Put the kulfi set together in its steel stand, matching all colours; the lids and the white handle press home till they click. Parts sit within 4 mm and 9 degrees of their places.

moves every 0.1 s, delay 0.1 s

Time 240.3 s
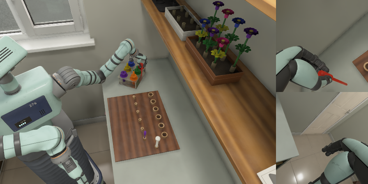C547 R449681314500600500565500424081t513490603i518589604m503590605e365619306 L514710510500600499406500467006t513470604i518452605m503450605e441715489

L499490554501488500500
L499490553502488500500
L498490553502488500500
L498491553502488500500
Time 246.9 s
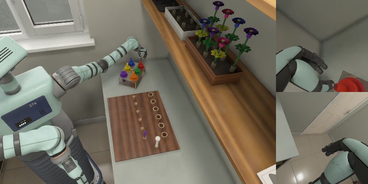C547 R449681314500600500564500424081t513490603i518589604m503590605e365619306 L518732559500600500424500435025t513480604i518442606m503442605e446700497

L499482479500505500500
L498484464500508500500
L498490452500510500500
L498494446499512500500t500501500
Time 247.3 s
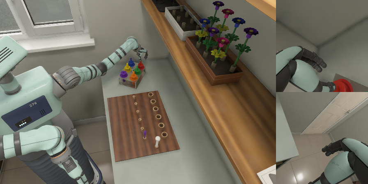C547 R449681315500600500564500424081t513490603i518589604m503590605e365619306 L518727548500600501419501442035t513484604i518437606m503436605e443705495

L499496445499512501500e496525482
L499497445499512501500
L499498444499513500500
L499498445499513500500
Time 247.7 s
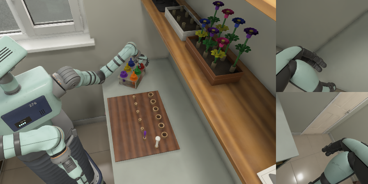C547 R449681314500600500564500424081t513490603i518589604m503590605e365619306 L518725524500600501410501457036t512485604i518437606m503436605e440717488

L498498445499512501500
L498499444499512501500
L499499445499513500500
L499499445499513500500e502511485
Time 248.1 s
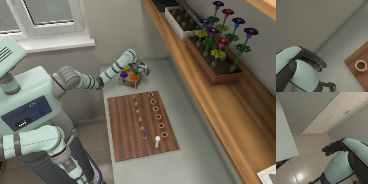C547 R449681314500600500564500424081t513490603i518589604m503590605e365619306 L517725500500600501403500475036t512485604i518437606m503436605e438724482

L499500445499512500500
L499500445499512500500
L498500444499513501500
L498500445499513501500e506507486
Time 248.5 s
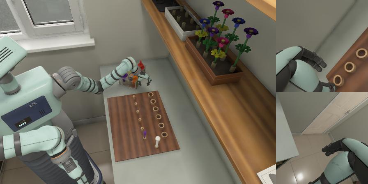C547 R449681314500600500564500424081t513490603i518589604m503590605e365619306 L517726476500600501400501493036t512485604i518437606m503436605e438729475

L499500445499512500500e508507484
L499501445499512500500e509506484
L498501445499513500500e510505483
L498501445499513500500e510504482
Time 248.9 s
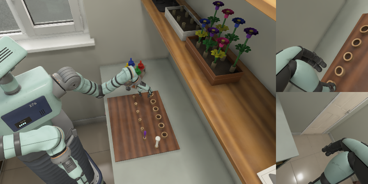C547 R449681314500600500564500424081t513490603i518589604m503590605e365619306 L517727452500600501401500511036t512485604i518437606m503436605e441731469

L499502445499512500500e511504480
L499502445499512500500e512504478
L498502446499512500500e513503477
L498503445499512500500e513502476
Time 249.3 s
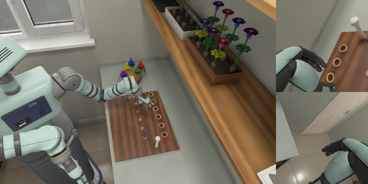C547 R449681314500600500564500424081t513490603i518589604m503590605e365619307 L516728427500600501404500529036t512485604i518437606m503436605e446733460

L499504446499512500500e512502475
L499506450499512500500e509502476
L498510456500510500500
L498516470500507500500
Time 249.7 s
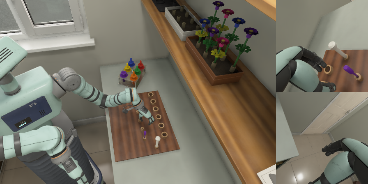C547 R449681314500600500564500424081t513490603i518589604m503590605e365619307 L516731405500600501411500546036t512485604i518437606m503436605e451734450

L498518486
L498512496499501500500
hold
hold
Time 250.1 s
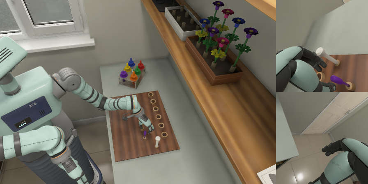C547 R449681314500600500564500424081t513490603i518589604m503590605e365619307 L516738398500600500413499550036t512485604i518437606m503436605e449736447

hold
hold
hold
hold
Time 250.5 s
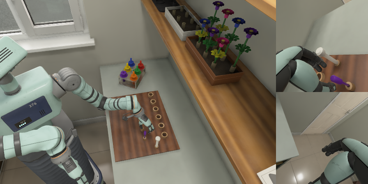C547 R449681314500600500564500424081t513490603i518589604m503590605e365619307 L516738398500600500413500550036t512485604i518437606m503436605e449736447

L498497500
hold
hold
hold
L499510500t500494500i500507500m500506500
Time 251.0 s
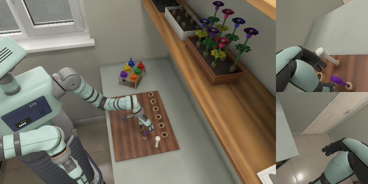C547 R449681314500600500564500424081t513490603i518589604m503590605e365619307 L516738398500600500413500550036t512485604i518437606m503436605e449736447

L499521500t500489500i500513500m500512500
L498520500t500488500i500514500m500512500
L498513500t500489500i500508499m500511500
L498506500t500497500i500505499
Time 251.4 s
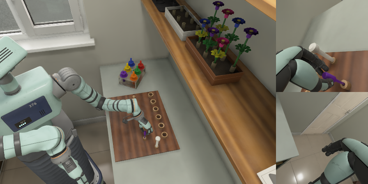C547 R449681314500600500564500424081t513490603i518589604m503590605e365619307 L516745398500600500413500550014t513475605i518449606m503447606e445737448

Lt500496500
Lt500497499i500504499m501501499
Lt501492497i499506498m501502498
Lt501488496i499508498m501503498
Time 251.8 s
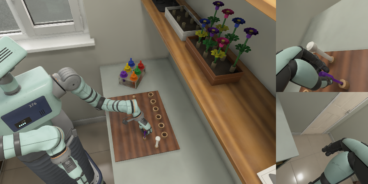C547 R449681314500600500564500424081t513490603i518589604m503590605e365619307 L516747398500600500413500550008t513472605i518452605m503450606e444737449

L499496500t501491497i499506498
L499484500t501494498i500504499m500502499
L499472501
L499466508500498500500
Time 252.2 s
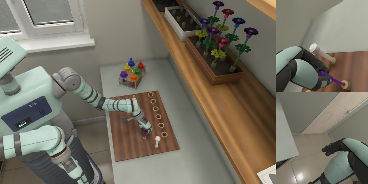C547 R449681314500600500564500424081t513490603i518589604m503590605e365619307 L516743398500600500413500550007t513471604i518453605m504450605e446737448

L500465517500496500500
L501471531500492500500e508494506
L502477544500488500500t501492498i499505498m500503499e502496513
L500482551500487500500t501491497i499506497m500504498e498496520
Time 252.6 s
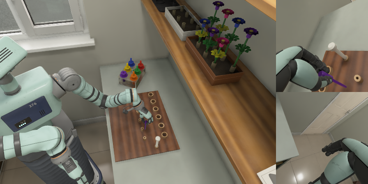C547 R449681314500600500564500424081t513490603i518589604m503590605e365619307 L517730408500600500409500542007t513471604i518453605m504450605e451734449

L499484554501486500500e496495523
L498485554501486500500t501489497i500507498m500505499e496494523
L496485553500486500500e495494523
L495485553500485500500e493493524
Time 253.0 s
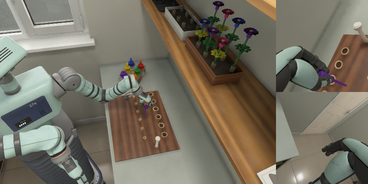C547 R449681315500600500565500424081t513490603i518589604m503590605e365619307 L517723432500600499402500522005t513470604i518454605m503451605e449732458

L493486553501485500500i499507497m500506497e492492524
L491486553501485500500e491492524
L489486553501485500500t500492497i499505498m501505498e490492524
L487486553501485500500i500504499e485487531
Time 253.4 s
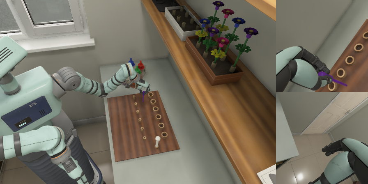C547 R449681314500600500565500424081t513490603i518589604m503590605e365619306 L515718455500600499400500500005t513470604i518455605m503451605e446729469

L486487552501485500500e481483536
L484487551501486500500e482486529
L482487551500486500500m500505498e484490520
L481488550500485500500e483490518
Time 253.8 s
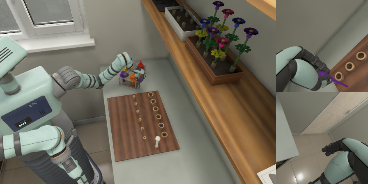C547 R449681315500600500565500424081t513490603i518589604m503590605e365619306 L509712478500600500402500478005t513470604i518455605m504451606e439723483

L479489550501485500500e476484524
L477489549501485500500
L476488549501485500500
L474489548501486500500e484492511
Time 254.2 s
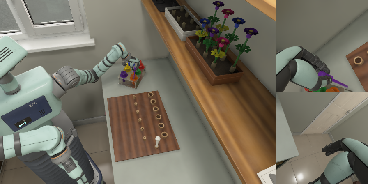C547 R449681314500600500564500424081t513490603i518589604m503590605e365619306 L500708500500600500410500457005t513470604i518455605m503451606e429717492

L472490547500486500500e485494508
L471491546500485500500e486494507
L470492544501486500500e487495505
L471497540501487501500e489499502
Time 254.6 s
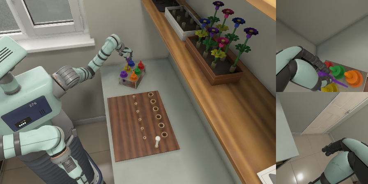C547 R449681315500600500564500424081t513490603i518589604m503590605e365619306 L489704521501600499421500438005t513470604i518455605m503451606e422714497

L475504534501489501500
L484513521501493500500t500493498
L493518508
L498512501t500494499i499503499
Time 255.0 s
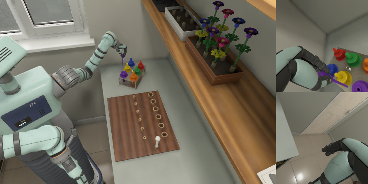C547 R449681315500600500564500424081t513490603i518589604m503590605e365619306 L480708534501600500430500428005t513470604i518455605m503451606e418715496

L499503499t500495499i499502499m500504498
hold
Lt500496499m500503499
L499501498i500501500
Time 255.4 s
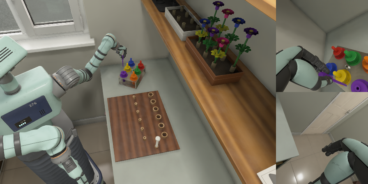C547 R449681315500600500565500424081t513490603i518589604m503590605e365619306 L480710534500600500430500428006t513471605i518455605m503451605e417717494

L499510493
L500519489501499499500
L500520491t500497499e498519482
L499516496
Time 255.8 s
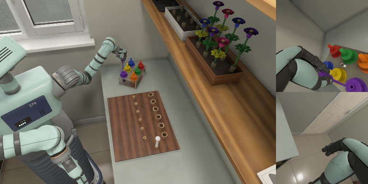C547 R449681315500600500564500424081t513490603i518589604m503590605e365619306 L480716531501600501431502428006t513471605i518454606m503451606e416721491

L499512499t500498500m501502499
L499510500i500501500
L499505500
hold
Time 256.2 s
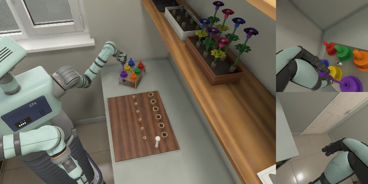C547 R449681315500600500564500424081t513490603i518589604m503590605e365619306 L480722531501600501431502428007t512472605i518454606m503451606e415725487

Lt500498499
Li500500499
L499501499
L499514500
L499529500t500496499i500501500
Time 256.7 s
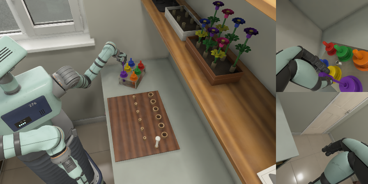C547 R449681315500600500564500424081t513490603i518589604m503590605e365619306 L480722530501600501431502428007t512472605i518454605m504451606e415726486

L498534500t501493498i500502500m500503499
L498530500t501491497i499504499m500504498
L499517499t501492498i499503499
L499505499t500494498
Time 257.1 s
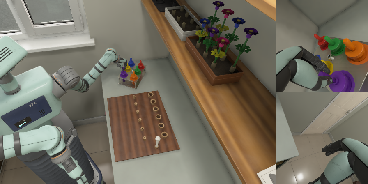C547 R449681315500600500564500424081t513490603i518589604m503590605e365619306 L480736531501600501431501428006t513471604i518454605m503451606e411731480

Lt500495499
hold
Lt500496499i500502499m500503499
L499499500t500498500i500501500m500501500
